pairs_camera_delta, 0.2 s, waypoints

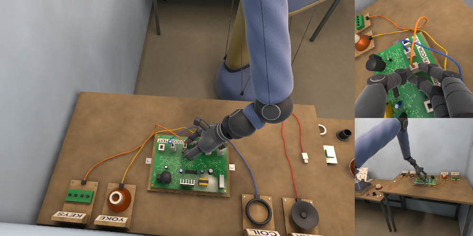R 42 111 832, -52 37 77, 48 -62 62, 0, tips 0 -14 175, 15 18 178, -15 -4 173. Base. Camera 855, -2 -46 -89

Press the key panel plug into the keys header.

position x=-3 y=+4 z=+8 rotation rx=-0.2 ry=+0.1 rz=-0.2 thumb thumb_x=+0 thumb_y=+29 thumb_z=-17 index index_x=+0 index_y=-31 index_z=-13 middle middle_x=+0 middle_y=-14 middle_z=-9 | base forward=+0 left=+0 turn_left=+0.0
